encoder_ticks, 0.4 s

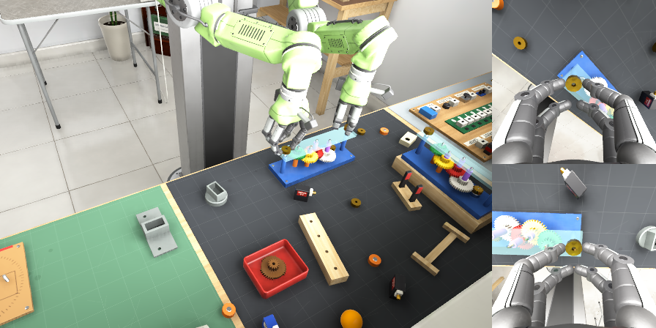R joints -23 -38 96 34 40 -117 149, 404 -54 100, -5 -1 -100, 6 -100 0, 24, tips 18 -19 146, 18 20 146, -18 8 142, -18 -8 142. L joints -7 -17 38 93 69 -155 -151, 409 144 101, -3 -4 -100, 70 -71 1, 25, tips 19 20 147, 18 -21 147, -18 -11 144, -18 12 144. Torso joints 730. Base. Camera 953 -506 688, -61 39 -69, 49 87 6
1782,1619,3141,2435,2503,718,3745,24,18,-19,146,18,20,146,-18,8,142,-18,-8,142,1964,1853,2486,3102,2833,285,333,25,19,20,147,18,-21,147,-18,-11,144,-18,12,144,730,0,0,2048

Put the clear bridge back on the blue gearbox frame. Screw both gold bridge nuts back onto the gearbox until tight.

1790,1636,3086,2503,2496,678,3166,31,18,-23,146,18,24,146,-18,22,146,-18,-22,146,1963,1816,2574,3028,2739,401,827,33,19,24,147,18,-24,147,-18,-23,146,-18,22,146,729,0,0,2048
